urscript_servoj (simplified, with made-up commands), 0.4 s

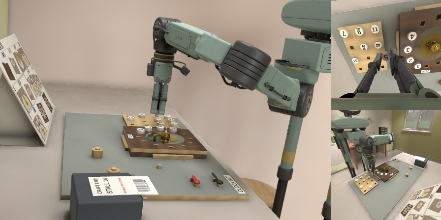R joints -45 106 74 118 69 95 111, 610 -124 90, 1 -1 -100, 13 99 -1, 21. Torso joints 618. Base. Camera 890 1080 383, -24 -94 -24, -97 22 11
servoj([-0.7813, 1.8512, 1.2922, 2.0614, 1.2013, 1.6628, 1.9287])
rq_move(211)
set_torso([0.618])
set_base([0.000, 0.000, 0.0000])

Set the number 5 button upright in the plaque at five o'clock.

servoj([-1.0961, 1.7727, 1.1842, 2.2903, 1.1577, 1.7155, 2.0107])
rq_move(255)
